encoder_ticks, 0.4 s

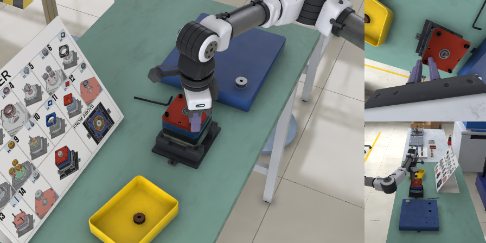R joints 17 93 -78 99 95 -101 -140, 668 278 117, -1 1 -100, 69 -72 -1, 18. Torso joints 614. Camera 203 979 1024, 39 -55 -73, -81 -59 1
2239,3102,1157,3179,3129,904,451,18,614

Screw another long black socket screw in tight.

2236,3097,1158,3178,3124,898,294,0,616
